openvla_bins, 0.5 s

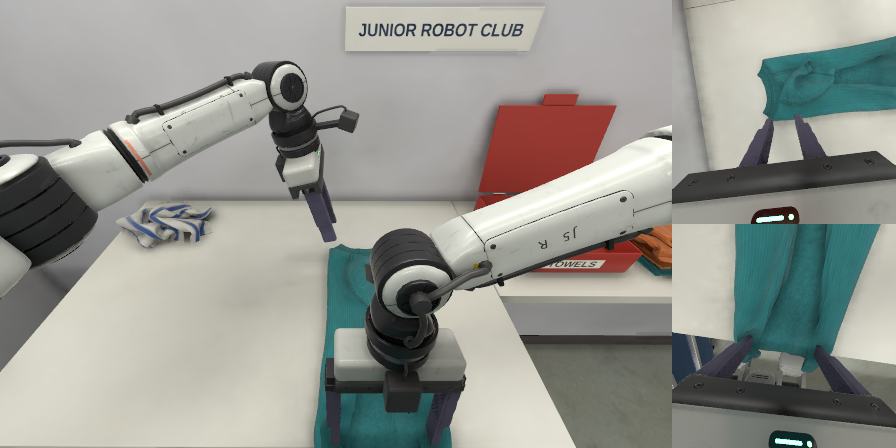R 63 269 378, 0 88 48, 100 0 0, 115. L -13 5 558, 25 74 63, 0 65 -76, 40. Base. Head 0 40. Camera 1249, 0 -76 -64

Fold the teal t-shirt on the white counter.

128 128 127 128 128 128 229 128 128 128 128 128 128 79 128 128 128 128 128
